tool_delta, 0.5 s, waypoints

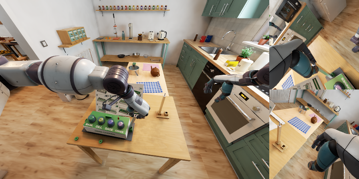R 463 369 383, 0 100 0, -7 0 100, 53, tips 21 21 154, 34 94 155, 9 94 155. L 6 428 281, -15 96 23, -96 -20 20, 2, tips 22 -42 153, 24 -72 154, 9 -56 78. Base. Camera 714, 0 65 76, 100 0 0

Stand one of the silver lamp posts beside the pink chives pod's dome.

R500500500500500500501t500499500m500500500 L501499503501500492498t503476491i504523490m500500500 B500500500
